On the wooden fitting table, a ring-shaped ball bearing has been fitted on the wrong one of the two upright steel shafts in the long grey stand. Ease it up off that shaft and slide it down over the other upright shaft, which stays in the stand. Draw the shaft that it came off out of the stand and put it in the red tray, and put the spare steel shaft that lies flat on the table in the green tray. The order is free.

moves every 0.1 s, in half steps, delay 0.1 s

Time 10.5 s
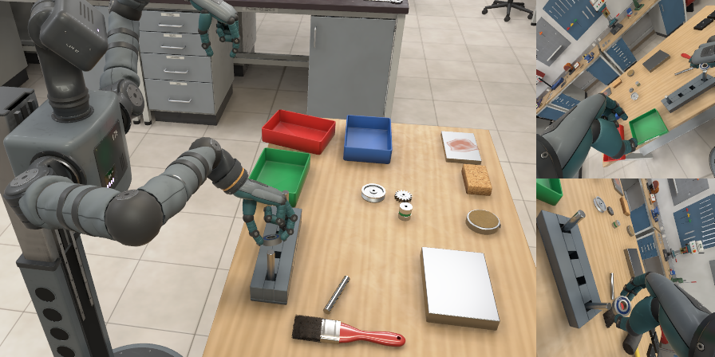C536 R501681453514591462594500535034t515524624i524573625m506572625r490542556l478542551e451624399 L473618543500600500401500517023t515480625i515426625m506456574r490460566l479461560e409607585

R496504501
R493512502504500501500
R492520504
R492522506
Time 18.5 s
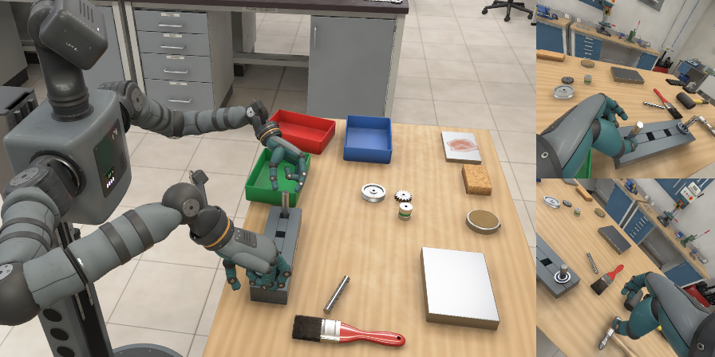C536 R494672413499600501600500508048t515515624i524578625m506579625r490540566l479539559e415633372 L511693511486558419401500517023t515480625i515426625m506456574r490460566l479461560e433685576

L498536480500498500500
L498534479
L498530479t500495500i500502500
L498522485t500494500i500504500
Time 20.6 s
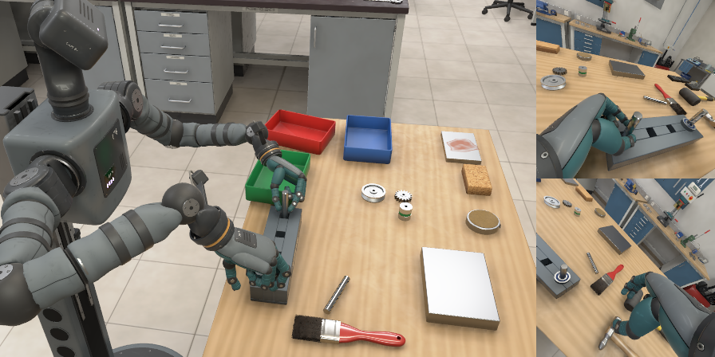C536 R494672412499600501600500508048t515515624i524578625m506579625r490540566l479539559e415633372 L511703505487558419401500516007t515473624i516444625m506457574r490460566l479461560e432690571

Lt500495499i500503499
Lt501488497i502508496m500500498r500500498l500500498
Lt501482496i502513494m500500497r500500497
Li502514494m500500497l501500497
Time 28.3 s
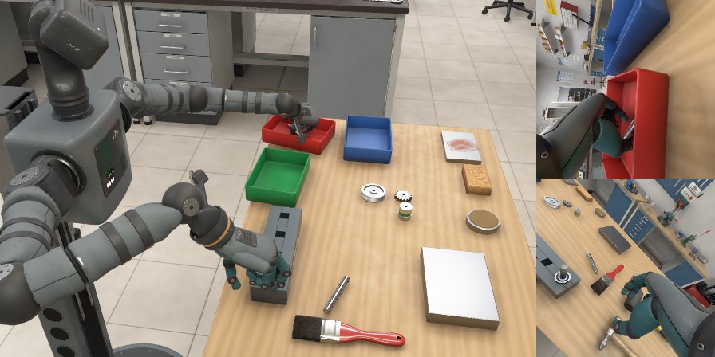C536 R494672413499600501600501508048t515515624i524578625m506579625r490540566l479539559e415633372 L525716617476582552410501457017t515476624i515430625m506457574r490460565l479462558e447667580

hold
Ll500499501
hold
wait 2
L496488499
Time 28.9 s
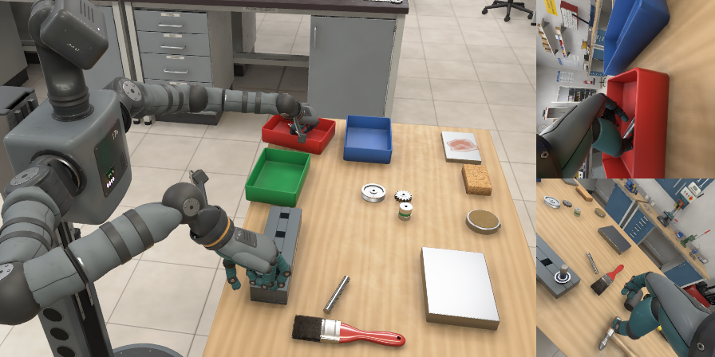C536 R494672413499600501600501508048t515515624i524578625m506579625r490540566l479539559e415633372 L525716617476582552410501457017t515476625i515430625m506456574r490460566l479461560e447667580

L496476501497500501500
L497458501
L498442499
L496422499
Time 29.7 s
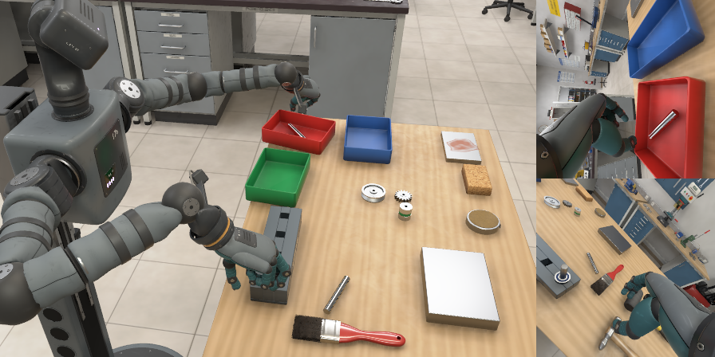C536 R494672413499600501600501508048t515515624i524578625m506579625r490540566l479539559e415633372 L525690617476582551410500457017t515476625i515430625m506456574r490460566l479461560e448659583

L496470499
L496486499
hold
hold
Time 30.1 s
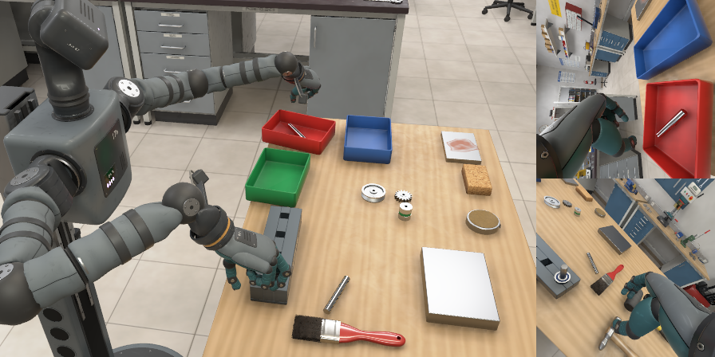C536 R494672413499600501600501508048t515515624i524578625m506579625r490540566l479539559e415633372 L525686618475582551410500457017t515476625i515430625m506456574r490460566l479461560e448658583

hold
Lt500501500i500499500
Lt500508501i501489502m499499511
Lt500521502i503477502m498490532
Lt500530499i507470499m497463546
Lt500527497i506477497m501441536
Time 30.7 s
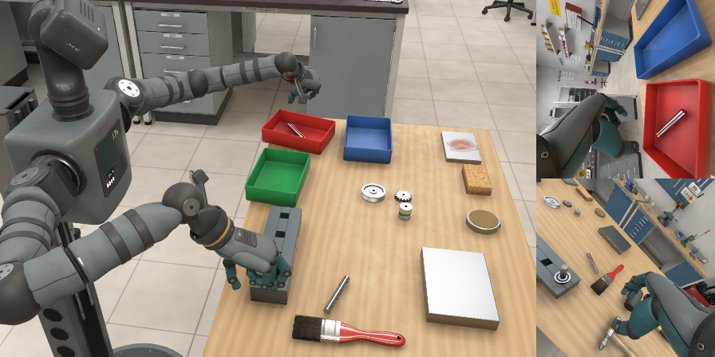C536 R494672413499600501600501508048t515515624i524578625m506579625r490540566l479539559e415633372 L525687618475582551410500457044t515491627i517412628m505451600r490460566l479461560e449658583

Li505488497m502456515
Lm502474501
Lm501490499
hold
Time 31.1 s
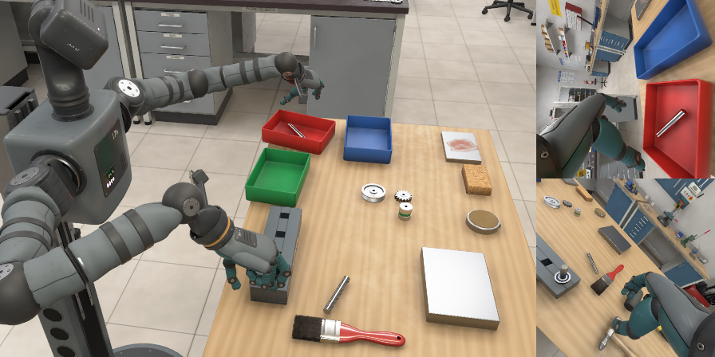C536 R494672413499600501600501508048t515515624i524578625m506579625r490540566l479539559e415633372 L525687618475582551410500457096t515512623i524396625m506397625r490460566l479461560e449658583

hold
hold
L498498485500502500500t500493501i500503500m500503500
L499500468498504499500t500487501i500509500m500509500
L501502442494508500500t500485501i500511500m500512500e503500499
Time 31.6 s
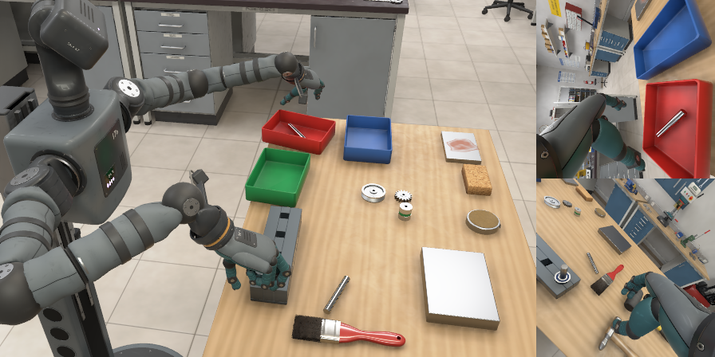C536 R494672413499600501600501508048t515515624i524578625m506579625r490540566l479539559e415633372 L525687615476582551409500458095t515508624i523399626m506396625r490460566l479461560e448658583

L503504417491512501500t500487500i500508499m500512500
L505504397489516501500t500487500i500509499m500512500
L505506382487518500500t500487500i500512500m500512500
L507506377485520500500t500487500i500513500m500512500
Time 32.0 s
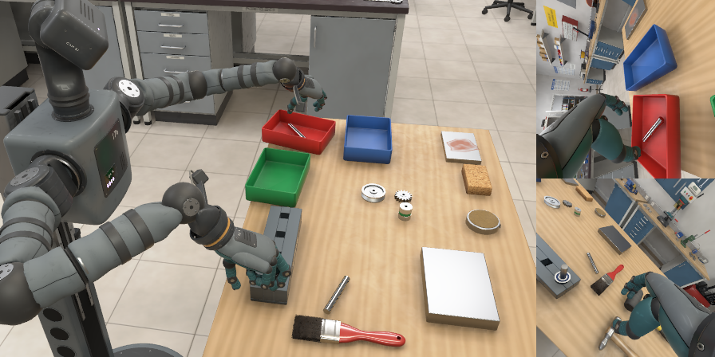C536 R494672413499600501600501508048t515515624i524578625m506579625r490540566l479539559e415633372 L526688596481586548405497468062t515490624i523413625m506412625r490460566l479461560e450660582

L507506377485520500500t500491500i500513500m500512500
L506504378487518500500t500498500i500505500m500506500
L507504377487518500500t500498500i500504500m500505500
L508506379485520502500t500499500i500501500m500501500
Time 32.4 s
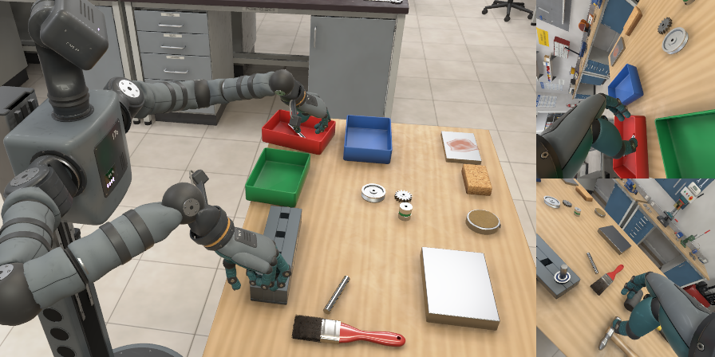C536 R494672413499600501600501508048t515515624i524578625m506579625r490540566l479539559e415633372 L528689572487590542402494481040t515480624i523426625m506424625r490460566l479461560e454664577

L508506379485520502500t500493499i500504499m500504499r500500498l500500498
L506504378485520500500t500499500i500501500m500501500r500501500l501500500e538512451
L506506378487520500500t500494499i500503500m500504500r500500499l500500499
L506506378487518500500t500502501i500499501m500500501r500500501l500500501
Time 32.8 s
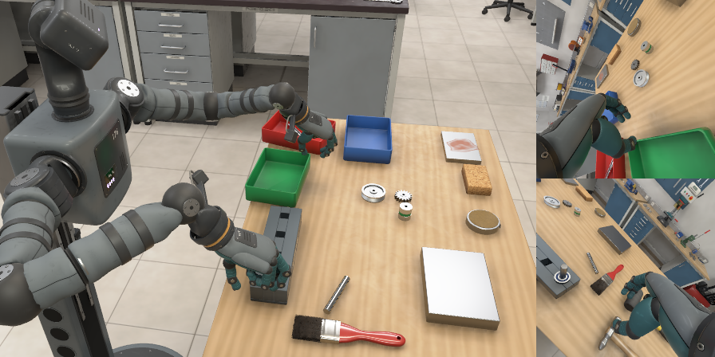C536 R494672412499600501600501508048t515515624i524578625m506579625r490540566l479539559e415633372 L530691544492594534400493496033t515476624i523429625m506427625r490460565l479461559e462668567

L508506381485518500500
L508506381485520500500m500499500
L508506381485520500500
L508506381485520500500
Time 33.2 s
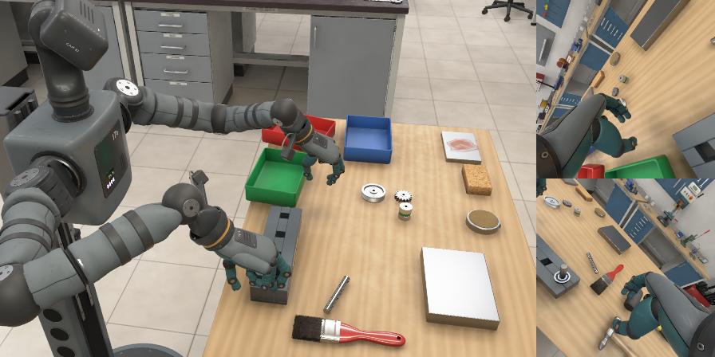C536 R494672412499600501600500508048t515515624i524578625m506579625r490540566l479539559e415633372 L532693513496597524401493514035t515478625i523428626m506428625r490460566l479461560e470671550

L508506381487520500500
L508504381487518500500
L508506381485518500500
L508508381485520500500
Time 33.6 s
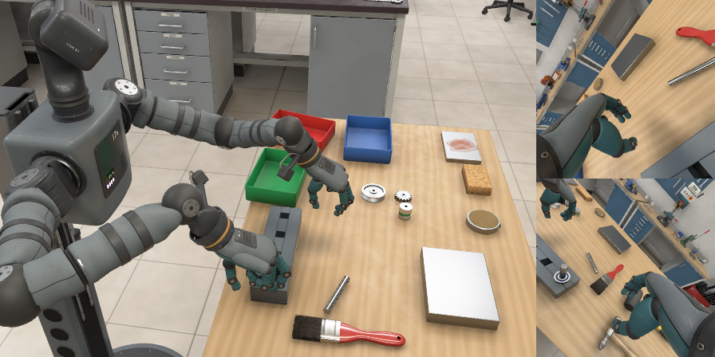C536 R494672412499600501600500508048t515515624i524578625m506579625r490540566l479539559e415633372 L534694489498599517404493527035t515478625i523428626m506428625r490460566l479461560e474671537

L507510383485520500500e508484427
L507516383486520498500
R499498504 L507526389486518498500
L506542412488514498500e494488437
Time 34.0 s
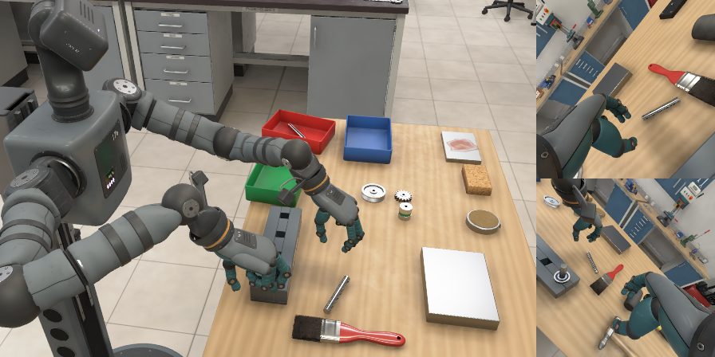C536 R494672412499600501600500508048t515515624i524578625m506579625r490540566l479539559e415633372 L536697462499600507409496542035t515478625i523428626m506428625r490460566l479461560e475668520

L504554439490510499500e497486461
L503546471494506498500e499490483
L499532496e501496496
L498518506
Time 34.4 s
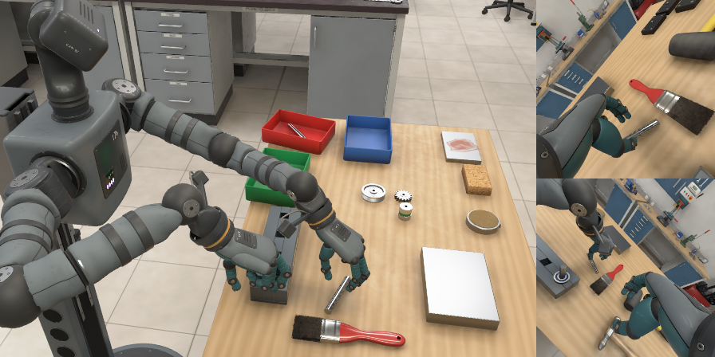C536 R494672412499600501600500508048t515515624i524578625m506579625r490540566l479539559e415633372 L537707446499600501413499550035t515478625i523428626m506428625r490460566l479461560e474665511

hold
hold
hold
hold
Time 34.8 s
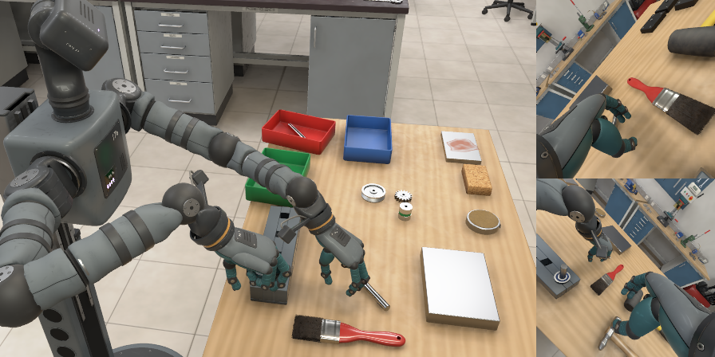C536 R494672412499600501600500508048t515515624i524578625m506579625r490540566l479539559e415633372 L537709447500600501413500549035t515478625i523428626m506428625r490460566l479461560e474666512

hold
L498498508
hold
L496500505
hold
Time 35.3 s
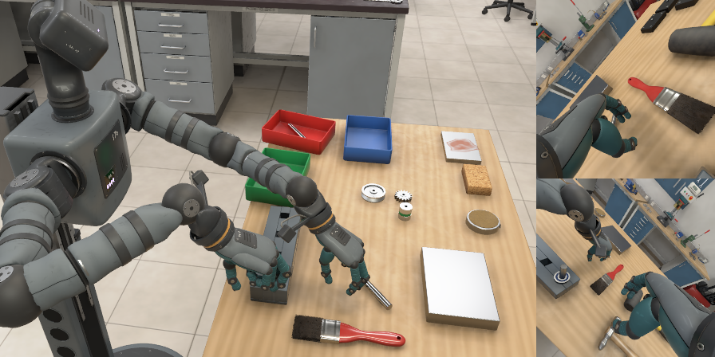C536 R494672412499600501600500508048t515515624i524578625m506579625r490540566l479539559e415633372 L538709447500600501413500549035t515478625i523428626m506428625r490460566l479461560e474666512

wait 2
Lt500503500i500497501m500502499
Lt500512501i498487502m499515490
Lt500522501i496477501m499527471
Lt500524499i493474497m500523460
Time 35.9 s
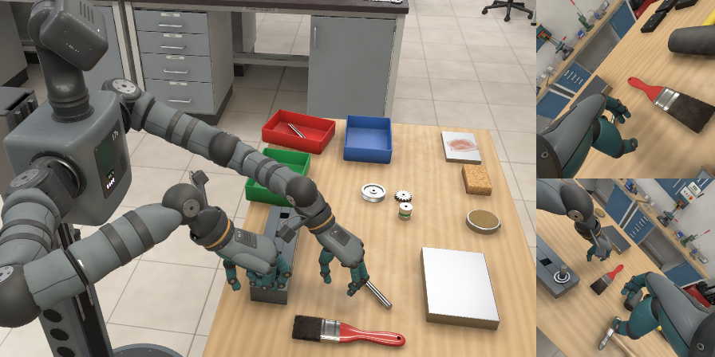C536 R494672412499600501600500508048t515515624i524578625m506579625r490540566l479539559e415633372 L537709447500600501413500549042t515486626i522418628m506439618r490460566l479461560e474666512

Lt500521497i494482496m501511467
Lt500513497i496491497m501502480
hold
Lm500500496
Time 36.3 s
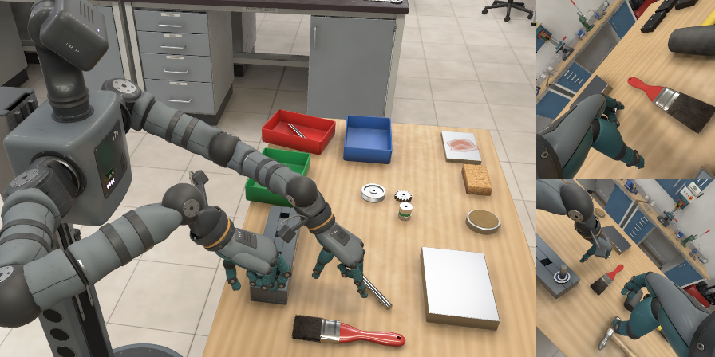C536 R494672412499600501600500508048t515515624i524578625m506579625r490540566l479539559e415633372 L537709447500600501413500549068t515510624i516396624m506457578r490460566l479461560e474666512

Lt500494501i500502500
L501498504496496499500t500488502i500507502
L502496507494492500500t500485501i500512501
L507494511487482500500t500488500i500515501
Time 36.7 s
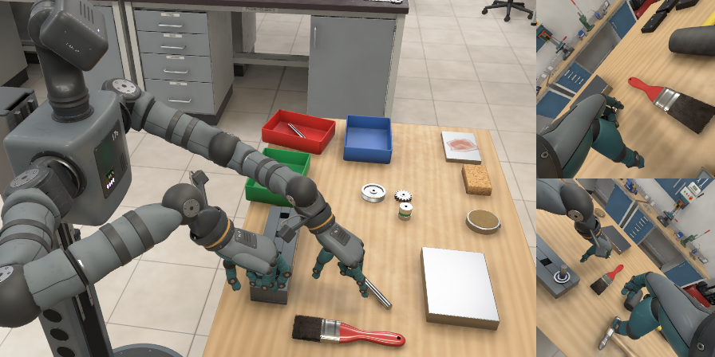C536 R494672412499600501600500508048t515515624i524578625m506579625r490540566l479539559e415633372 L538709447500600499412501548060t515503625i515400625m506456574r490460566l479461560e474666513

L513490512481472500500t500490500i500512500
L519488514475464501500t500489500i500511500
L522488517471460499500t500486500i500512500
L523488520471456499500t500489500i500512500
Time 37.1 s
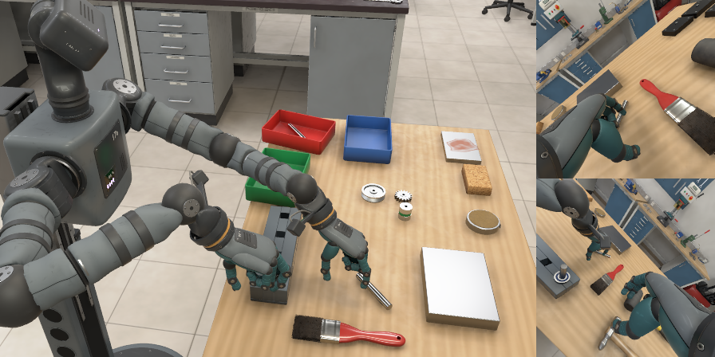C536 R494672412499600501600500508048t515515624i524578625m506579625r490540566l479539559e415633372 L541707449501599486405505530039t515490625i515415626m506457574r490460566l479461560e474668515

L524488518471456499500t500499500i500502500
L524488518470456501500t500494499i500507499m500500498r500500498l500500499
L522488517468456501500t500499500i500503500m501500500r499500500l501500500
L522490515469456499500t500497499i500505499m501500500r499500500
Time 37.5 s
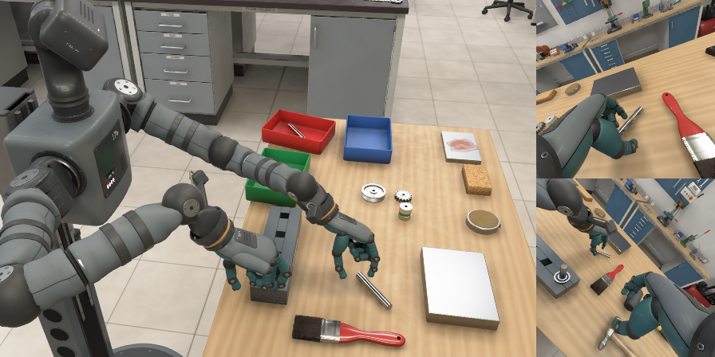C536 R494672412499600501600500508048t515515624i524578625m506579625r490540566l479539559e415633372 L548704452510592463401507491022t515479624i515427625m506457573r490460565l478461559e472673517

L522494515471456499500t500501500i499500500m500500501r500500501l500500501
L519508514475460501500t500500501
L513526512477466499500t500500501
L508532509485478500500
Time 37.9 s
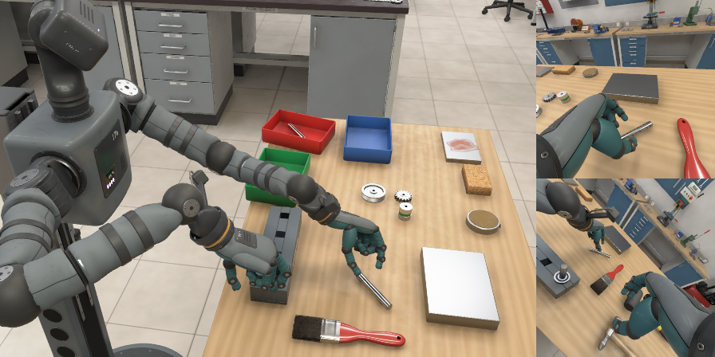C536 R494672412499600501600500508048t515515624i524578625m506579625r490540566l479539559e415633372 L554705454524583450409502460022t515479625i515428625m507457574r490460566l478461560e470676515

L501530504t500500499e498500493
L499518502498498499500
hold
hold
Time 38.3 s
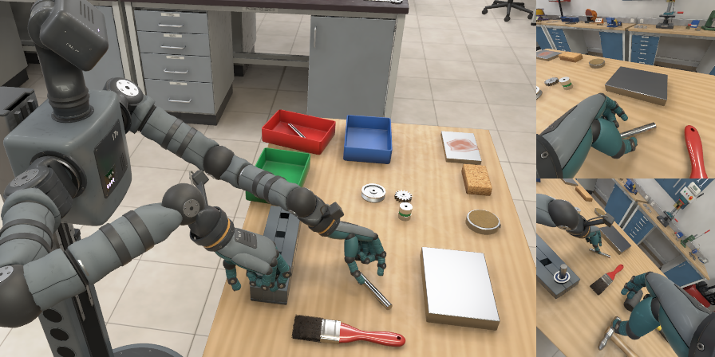C536 R494672412499600501600500508048t515515624i524578625m506579625r490540566l479539559e415633372 L555710454527581448412500453021t515479624i515428625m506457574r490460566l478461560e470677515

hold
L495498503
L494500505
L495508509503498499500
L496516511
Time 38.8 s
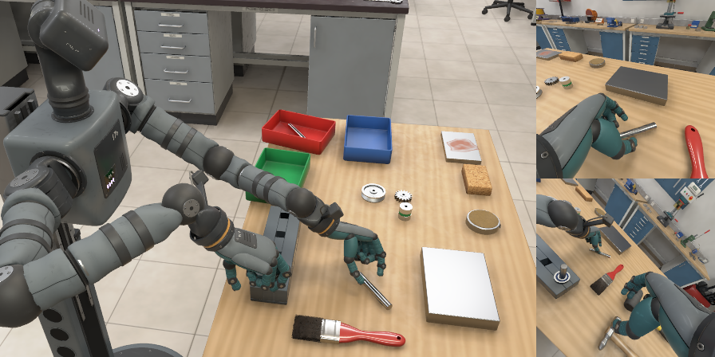C536 R494672412499600501600500508048t515515624i524578625m506579625r490540566l479539559e415633372 L555711455528581448412500453022t515479624i515428625m506457574r490460566l478461560e470677515

L495528509500498500500
L496530507t500497500i500504500
L497522503t500496500
L497512501i500504500
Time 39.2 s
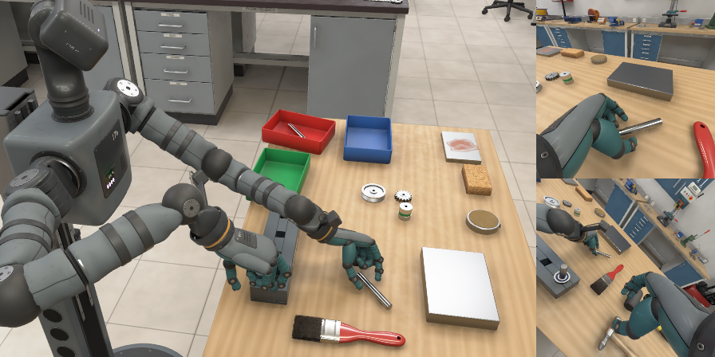C536 R494672412499600501600500508048t515515624i524578625m506579625r490540566l479539559e415633372 L555716456528581449412500452019t515478624i515430625m506457574r490460566l478461560e468679515

Lt500500501i500501500
L497502503t500496499i501506499m500500499r500500499l501500499
Lt501490498i502511498m500500497r500500497l501500497
Lt501488497i502512497m500500497
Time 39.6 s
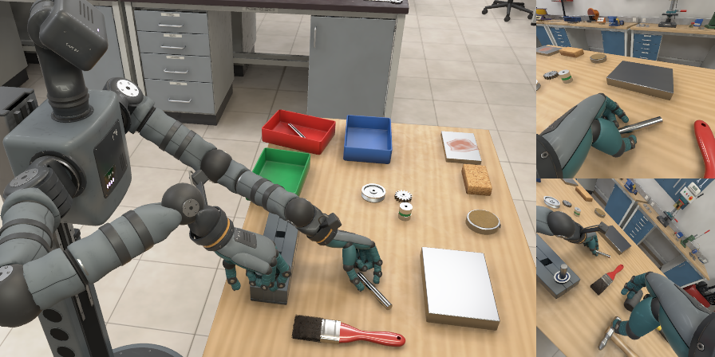C536 R494672412500600501600500508048t515515624i524578625m506579625r490540566l479539559e415633372 L555717456528581449412500452013t516474624i516435625m506457573r490460566l479461559e468679514

L497500503t500490498i501509498m500500497r500500497l501500497
Lt499495499i500504499m500500497r500500497
Lt499499500i500501500m500500497r500500497l500500498
Lt499500500i499500500m500500497r500500497l500500498
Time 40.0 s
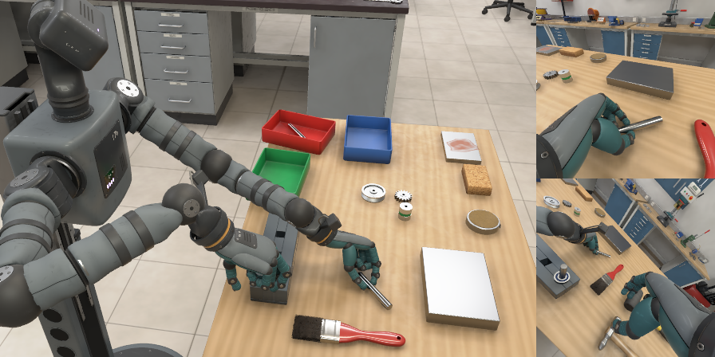C536 R494672412499600501600500508048t515515624i524578625m506579625r490540566l479539559e415633372 L555718456528581449412500452004t516468623i516440624m507457569r490460561l479461555e468679515

Lt499499500i500501500m500500497r500499498l500499498
Lm500499498
Li500502500r500498499l500499499
L496500505t499496499i500504499
L488500511500506500500t499495499i500505499m500500499r500499499l500499499
L479500519500514500500t499496499i500504499m500500498r499499498l500499499
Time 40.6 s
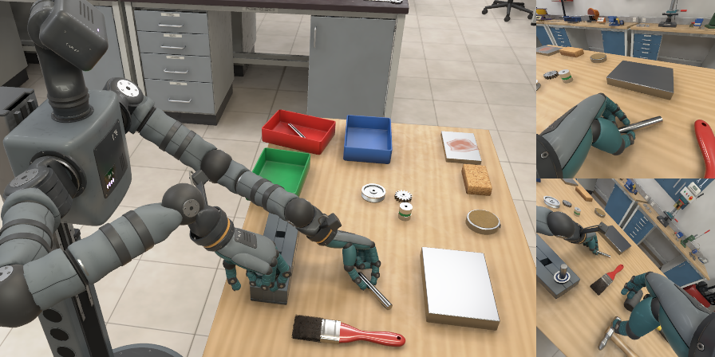C536 R494672412499600501600500508048t515515624i524578625m506579625r490540566l479539559e415633372 L554718456528581449412500453005t516468623i516440624m507456566r490458559l479459553e468680516

L468500530500522500500t499495499i501505498l500499499
L457500537500526500500t499494499i501506498l500500499
L455498538499530502500t499493498i501507498m500499499r500499499
L460498534499528502500t499492497i501509497l500500499
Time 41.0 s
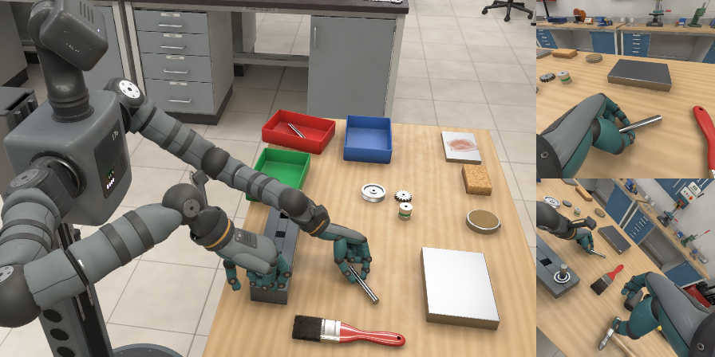C536 R494672412499600501600500508048t515515624i524578625m506579625r490540566l479539559e415633372 L547718462519581445405500468004t517467623i516441624m507456564r490458557l478458552e465685531

L469498524500520500500
L479498514500514500500t500495499i501505499
Lt500499500i500501500
Lt501501500i500499500l500500501
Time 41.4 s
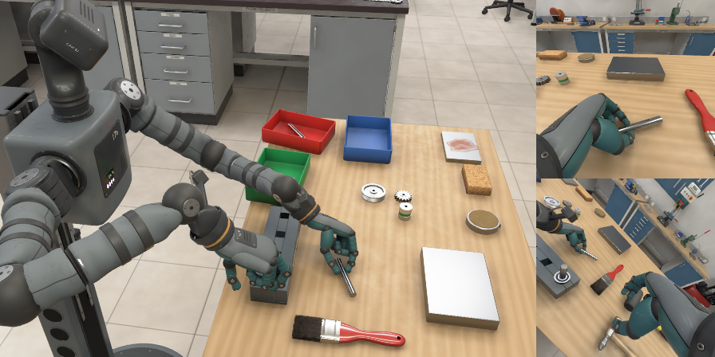C536 R494672412499600501600500508048t515515624i524578625m506579625r490540566l479539559e415633372 L541717467512581443402500481004t516467623i516441624m507455563r490457556l478458551e463686538

Lt501502500i500498500
Lt500502500i500498500
Lt500503500i500497500
Lt499507500i499492500m500500502r500501502l500500501
Lt499507501i499492501m500503505r500503504l501502504
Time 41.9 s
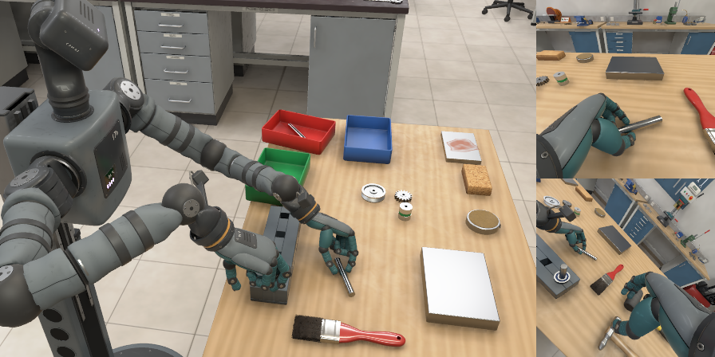C536 R494672412499600501600500508048t515515624i524578625m506579625r490540566l479539559e415633372 L541717467511581443402500481012t516472623i516435625m507455564r490457557l477458552e464686538

Lt499506501i499493501m500500506r500501503l501501503
Lm499500506r500503504l502503504
Lt500502500i500497500m500500503r500502504l501501503
Lt499502500i500497500m500500502l500501504
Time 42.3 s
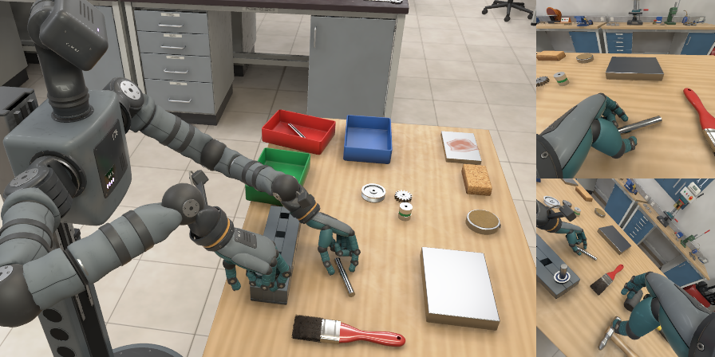C536 R494672412499600501600500508048t515515624i524578625m506579625r490540566l479539559e415633372 L541717466511581443402500481020t515477624i515429625m506456570r490460562l479461556e464686538

Lm500500502r500500502l500500502
Lt499502500
Lm500500502r500499501
Lr500499501l500500501
Lr500499501
Lt500498500i500502500
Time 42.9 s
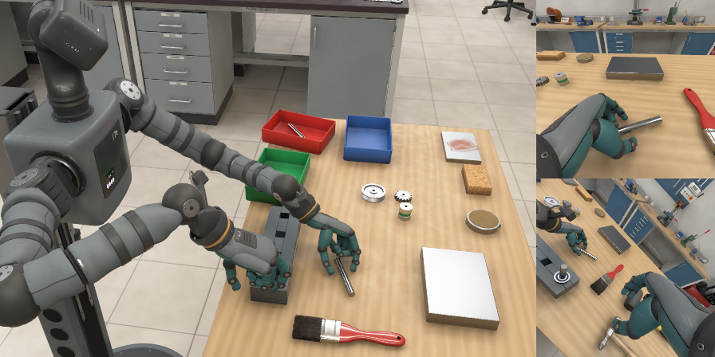C536 R494672412499600501600500508048t515515624i524578625m506579625r490540566l479539559e415633372 L541717467511581443402500481022t515479624i515427625m507456573r490460565l478461560e464686538

Lt500494499i501507499m500500499r500499499l501499498
Li501506499m500500497r500500497
Lt500497500r500500497l501500497
Lt499505501i499496501m500500502r500500502l500500501
Lt499507501m500500502r500500502
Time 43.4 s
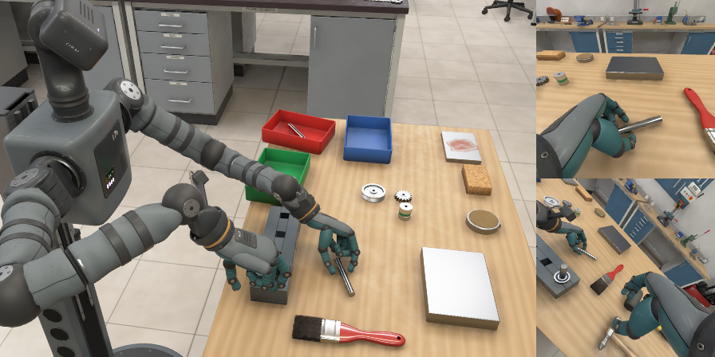C536 R494672412499600501600500508048t515515624i524578625m506579625r490540566l479539559e415633372 L541717467511581443402500481014t516474624i516432624m507456571r490460563l479461557e464686538

Lt499507501m500500502r500500502l500500502
Lt499505501m500500501r500500501
L499500502i500498500
Li500499500
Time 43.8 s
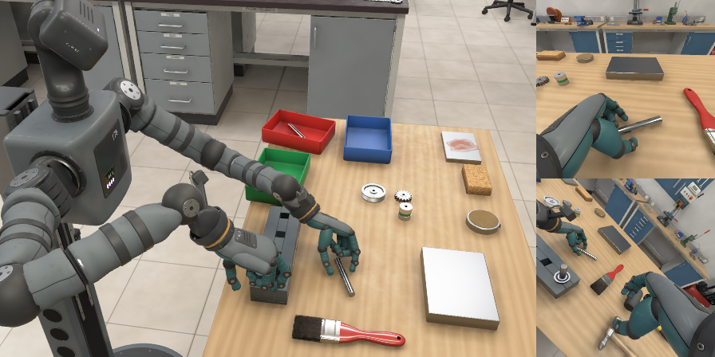C536 R494672412499600501600500508048t515515624i524578625m506579625r490540566l479539559e415633372 L541717467511581443402500481022t515480625i515428626m507456573r490460565l479461559e464686538

Lt499501500
Lt499500500
L496492501498500499500
L496480501
L497458501t500498500e513484506
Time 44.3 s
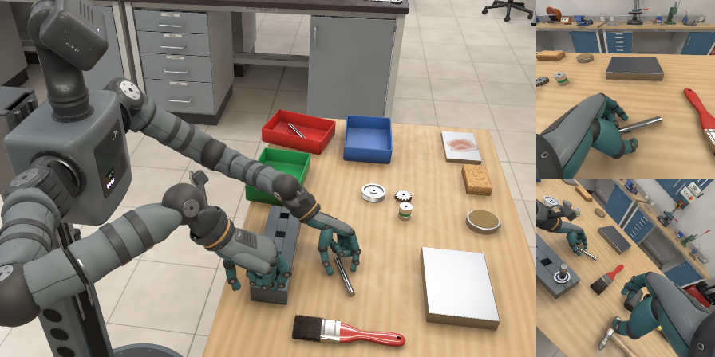C536 R494672412499600501600500508048t515515624i524578625m506579625r490540566l479539559e415633372 L541717466511581442402500481024t515481625i515427626m507456574r490460566l479461559e464686538

L497436501e519474508
L497424503
L497422501
L497440501
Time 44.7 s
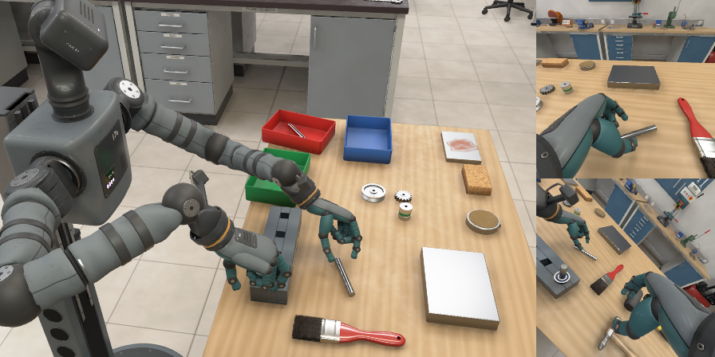C536 R494672412499600501600500508048t515515624i524578625m506579625r490540566l479539559e415633372 L541704466511581442402500481022t515479625i515427626m507456574r490460566l479461559e467682539

L497460501
L499480502
hold
L497498503
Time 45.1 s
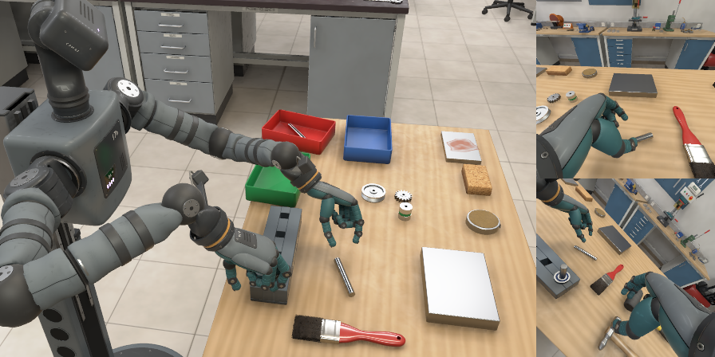C536 R494672412499600501600500508048t515515624i524578625m506579625r490540566l479539559e415633372 L541695466511581442402500481022t515479625i515427626m507456574r490460566l479461559e469678539

hold
hold
Lt500502500i500497501m499500503
L499500502t500511501i502487502m499498518
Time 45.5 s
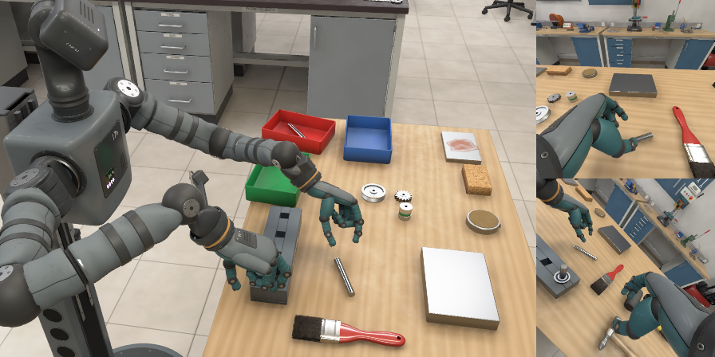C536 R494672412499600501600500508048t515515624i524578625m506579625r490540566l479539559e415633372 L541695466511581442402500481022t515479625i515427626m507456574r490460566l479461559e469678539

Lt500523501i504478501m498478541
Lt500526499i505476498m499455545
Lt501518498i506485498m501448529
Lt500511497i505490498m502465509
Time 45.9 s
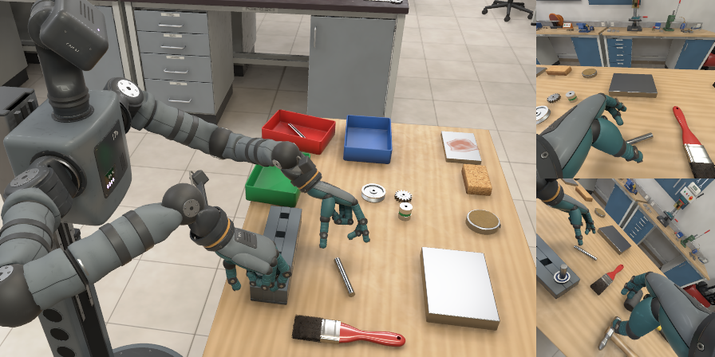C536 R494672412499600501600500508048t515515624i524578625m506579625r490540566l479539559e415633372 L541695466511581442402500481076t515504625i520401626m504424623r490460566l479461559e469678539

Lm501481499
Li501497499m501490499
hold
hold
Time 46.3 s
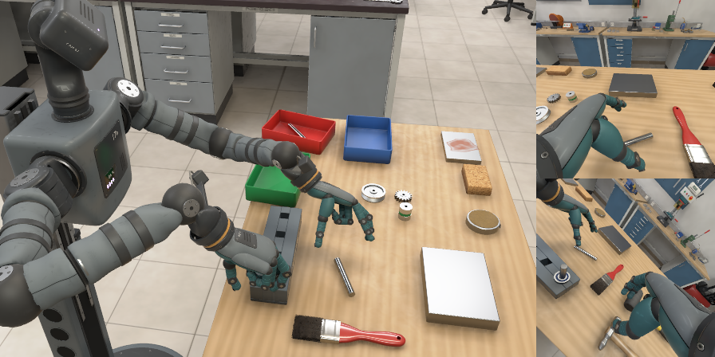C536 R494672412499600501600500508048t515515624i524578625m506579625r490540566l479539559e415633372 L541695466511581442402500481096t515512623i524395625m506395625r490460566l479461559e469678539

Lm500499500
Lt500493501i500503501m500503500
L498500499504500499500t500487501i500509501m500508500
L499502497510500501500t500485501i500511501m500512500
L500504494518500503500t500487500i500512500m500512500
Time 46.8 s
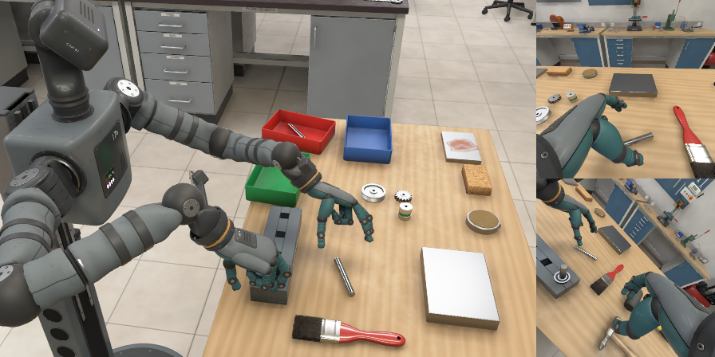C536 R494672412499600501600500508048t515515624i524578625m506579625r490540566l479539559e415633372 L541695466511582444402500481086t515502624i524401626m507400625r490460566l479461559e469678539

L501506490528500505500t500487500i500511500m500512500
L502508486537500507500t500486500i500511500m500512500
L503512482543500509500t500487500i500511500m500512500
L504516480546500508500t500495500i500511500m500512500
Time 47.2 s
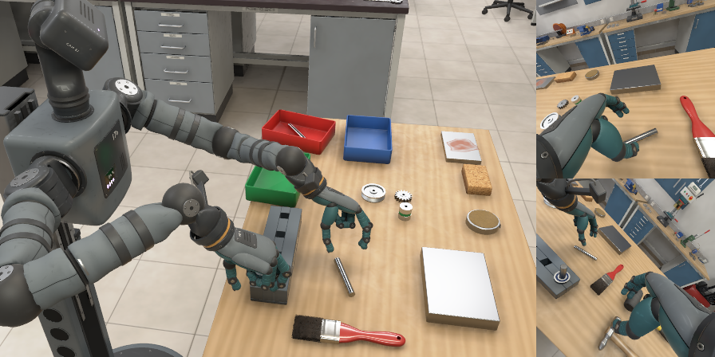C536 R494672412499600501600500508048t515515624i524578625m506579625r490540566l479539559e415633372 L542698464507593465402500481053t515485624i524416626m507416625r490460566l479461559e473673531

L502522482546500508500t500498500i500506500m500505500
L500534485537500507500t500498500i500505500m500505500
L499544489528500505500t500502500i500501500m500501500e496474438
L499540497514500502500t500497499i500504499m500504499r500500499l500500499e497484463
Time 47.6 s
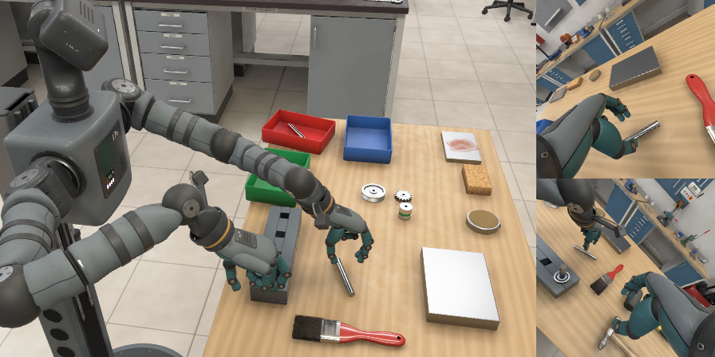C536 R494672412499600501600500508048t515515624i524578625m506579625r490540566l479539559e415633372 L542705461501600495402500482040t515480624i524425626m507425625r490460566l479461559e475664514

L499524504504500499500t500499500i500502500m500502500r500500501l500501500e497498484
L496512505t500497500i500502500m500502500r500500501l501500500e498502493
L497504503t500493499i500504499m500503499r500500498l500500499e500498494
Lt500499500i500501500m499500500r499500500l500499500
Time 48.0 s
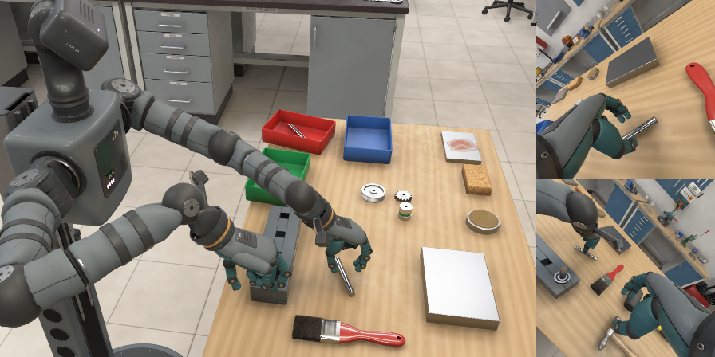C536 R494672412499600501600500508048t515515624i524578625m506579625r490540566l479539559e415633372 L543710461501600500402501482035t515478624i524428625m507428625r490460566l479461559e475663510

Lt500502500i500499500m500499500r500500501l500500501
L497500503r500500501
L497506503
L498516506499498502500
